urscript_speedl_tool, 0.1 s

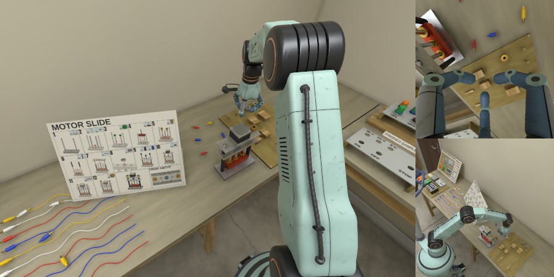R 155 539 636, 1 100 -1, 42 1 91, 36, tips 0 -26 132, 22 13 133, -22 13 133. Base. Camera 696, 0 74 67, 100 0 0

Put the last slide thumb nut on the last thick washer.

speedl(in_tool([0.024, 0.073, 0.053, 0.02, -0.02, -1.59]), a=5)
rq_move(191)
set_thumb([0.000, 0.000, 0.000])
set_index([0.000, 0.000, 0.000])
set_middle([0.000, 0.000, 0.000])
set_base([0.000, 0.000, 0.00])
